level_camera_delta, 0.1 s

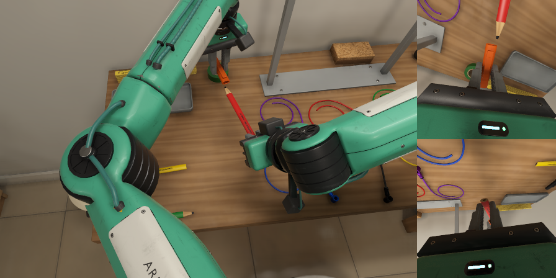R 84 489 280, -23 77 60, -93 0 -36, 13. L 13 494 480, 0 100 0, -94 0 -35, 18. Camera 617, -2 87 49, 100 2 0

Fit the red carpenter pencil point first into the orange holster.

R500499503500501500487 L500500500500500500482
